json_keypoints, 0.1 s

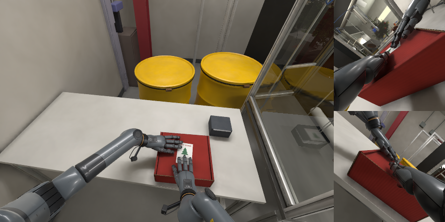R 382 -30 46, 29 2 -96, 96 6 29, 29, tips 58 103 74, 33 143 97, 6 154 100, -22 144 97. L 529 73 48, 18 -28 -94, -20 93 -32, 27, tips 58 -103 74, 33 -142 97, 6 -152 103, -22 -144 97. Base. Head 7 46. Camera 128 10 769, 69 8 -72, 12 -99 0
{"right": {"points": [347.3, -32.8, 160.8, 358.8, -31.9, 38.9, 405.2, -29.0, 53.0], "thumb": [57.8, 103.0, 74.4], "index": [33.3, 142.7, 96.8], "middle": [5.6, 153.6, 100.2], "ring": [-21.9, 144.2, 97.3]}, "left": {"points": [507.6, 107.3, 160.7, 524.6, 95.4, 40.2, 534.3, 51.5, 55.2], "thumb": [57.8, -103.0, 73.7], "index": [33.2, -142.1, 97.4], "middle": [5.6, -151.8, 103.1], "ring": [-21.9, -144.4, 96.9]}, "base": [0.0, 0.0, 0.000], "head": [0.119, 0.800]}

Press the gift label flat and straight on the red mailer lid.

{"right": {"points": [340.3, -33.7, 155.5, 355.5, -32.6, 35.3, 387.9, -30.6, 44.2], "thumb": [57.6, 102.9, 74.3], "index": [33.3, 141.8, 97.7], "middle": [5.6, 146.7, 108.2], "ring": [-21.9, 141.2, 100.6]}, "left": {"points": [508.5, 105.8, 156.7, 524.8, 95.2, 36.3, 534.0, 53.8, 49.3], "index": [32.2, -140.1, 99.4], "middle": [4.6, -151.8, 102.2], "ring": [-21.9, -143.9, 97.3]}}
